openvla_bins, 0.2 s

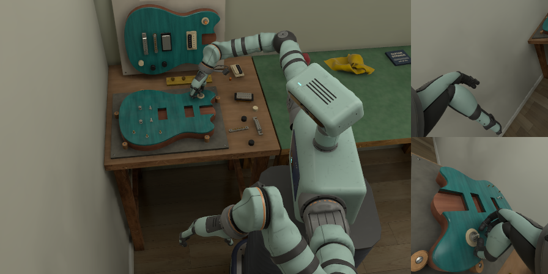R -31 -176 1695, -2 64 76, -74 50 -44, 5, tips 7 28 88, 15 55 91, 6 36 60. L 5 228 866, -2 64 76, 100 6 -3, 81, tips 13 10 103, 18 -89 104, 3 -90 105. Base. Camera 1223, 2 -65 -76

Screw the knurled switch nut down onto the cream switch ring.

127 129 126 128 112 109 63 129 123 129 128 127 128 128 128 128 127 129 128 128 128 128 255 128 128 128 128 128 128 128 128 128 128 128 128
